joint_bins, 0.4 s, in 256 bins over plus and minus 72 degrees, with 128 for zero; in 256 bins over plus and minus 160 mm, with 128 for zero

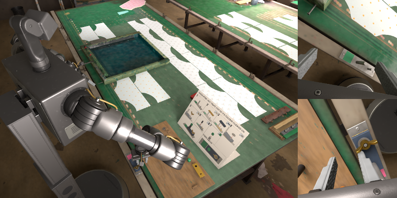R joints 44 48 -98 113 -57 -44 85, 279 -292 824, 0 0 -100, -86 51 0, 40. L joints 54 77 -101 113 -13 -25 -73, 429 427 939, 50 -18 -85, 0 -98 21, 110. Torso joints 916. Base. Camera -140 -758 1960, 51 50 -70, 69 -72 -1

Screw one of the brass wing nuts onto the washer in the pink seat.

130 131 126 134 126 127 108 66 128 128 128 128 128 128 128 255 128 128 128 128
